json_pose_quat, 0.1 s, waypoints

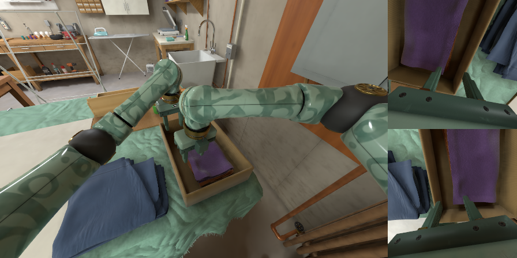R 455 2 939, 9 7 -99, 49 -87 -2, 51. L 611 83 939, -1 2 -100, -48 88 2, 51. Base. Head 0 42. Camera 184 0 1300, 74 0 -67, 0 -100 0
{"right": {"position": [0.455, 0.002, 0.939], "rotation": [0.023, -0.966, -0.251, -0.051], "gripper": 0.051}, "left": {"position": [0.611, 0.083, 0.939], "rotation": [0.001, 0.246, -0.969, -0.010], "gripper": 0.051}, "base": [0.000, 0.000, 0.000], "head": [-0.001, 0.732]}

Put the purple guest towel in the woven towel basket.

{"right": {"position": [0.448, 0.000, 0.972], "rotation": [0.017, -0.963, -0.265, -0.050]}, "left": {"position": [0.607, 0.091, 0.971], "rotation": [0.002, 0.260, -0.966, -0.005]}, "base": [0.000, 0.000, -0.001], "head": [-0.007, 0.732]}
